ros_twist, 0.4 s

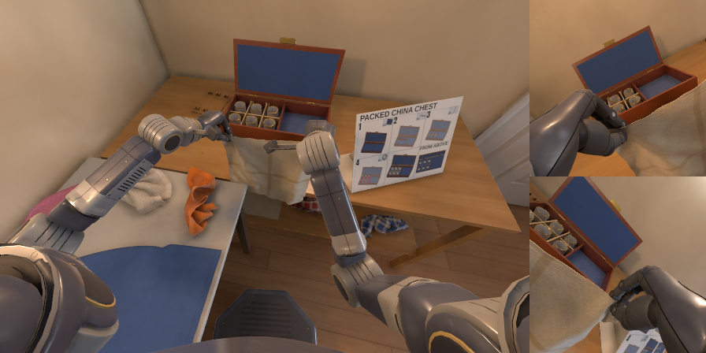R 543 -113 1030, 31 -17 -93, 94 -9 33, 0, tips 17 49 121, 27 53 125, 7 50 124, -10 43 56, -22 41 51. L 581 146 1019, 25 -33 -91, -93 18 -32, 0, tips 15 -41 124, 26 -47 125, 6 -45 125, -10 -43 56, -22 -42 51. Base. Head 3 55. Camera 106 5 1481, 58 3 -82, 5 -100 0

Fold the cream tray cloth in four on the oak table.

right_twist: {linear: {x: 0.056, y: -0.008, z: -0.053}, angular: {x: 0.08, y: 0.10, z: -0.02}}
right_gripper: {position: 0.000}
right_thumb: {thumb_x: 0.000, thumb_y: 0.000, thumb_z: 0.000}
right_index: {index_x: 0.000, index_y: 0.000, index_z: 0.000}
right_middle: {middle_x: 0.000, middle_y: 0.000, middle_z: 0.000}
right_ring: {ring_x: 0.000, ring_y: 0.000, ring_z: 0.000}
right_little: {little_x: 0.000, little_y: 0.000, little_z: 0.000}
left_twist: {linear: {x: 0.056, y: -0.008, z: -0.054}, angular: {x: 0.07, y: 0.08, z: -0.02}}
left_gripper: {position: 0.000}
left_thumb: {thumb_x: 0.000, thumb_y: 0.000, thumb_z: 0.000}
left_index: {index_x: 0.000, index_y: 0.000, index_z: 0.000}
left_middle: {middle_x: 0.000, middle_y: 0.000, middle_z: 0.000}
left_ring: {ring_x: 0.000, ring_y: 0.000, ring_z: 0.000}
left_little: {little_x: 0.000, little_y: 0.000, little_z: 0.000}
cmd_vel: {linear: {x: 0.000, y: 0.000}, angular: {z: 0.000}}
head: {pan: 0.00, tilt: 0.00}
